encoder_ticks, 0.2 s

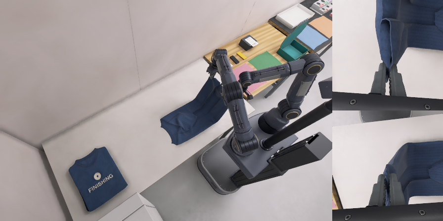R joints -47 28 1 103 -16 68 57, 329 28 293, -1 -4 -100, 1 100 -4, 6. L joints -19 47 11 64 -24 79 33, 551 26 293, -1 -4 -100, 2 100 -4, 5. Torso joints 574. Base. Camera 72 816 1355, 36 -30 -88, -57 -82 4
1517,2361,2056,3216,1862,2816,2694,6,1833,2583,2173,2775,1771,2952,2418,5,574,0,0,2048

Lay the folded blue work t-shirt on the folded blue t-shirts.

1517,2362,2056,3216,1862,2817,2694,5,1834,2583,2173,2775,1771,2952,2418,5,574,0,1,2048
